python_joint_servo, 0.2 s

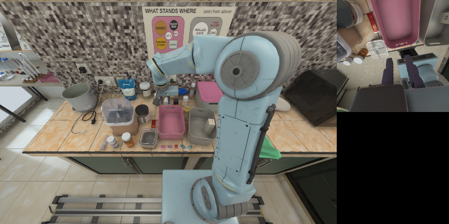R joints -8 17 27 103 -32 75 18, 447 211 1150, -1 -5 -100, 1 -100 5, 24. Torso joints 572. Base. Head 0 49. Camera 18 184 1557, 66 0 -75, 0 -100 0
arm.servo_j([-0.146, 0.294, 0.465, 1.806, -0.558, 1.312, 0.308])
arm.gripper.move(0.024)
torso.move(0.572)
base.move(0.000, 0.000, 0.000)
head.move(0.000, 0.849)

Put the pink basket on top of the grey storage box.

arm.servo_j([-0.219, 0.432, 0.440, 1.784, -0.604, 1.204, 0.429])
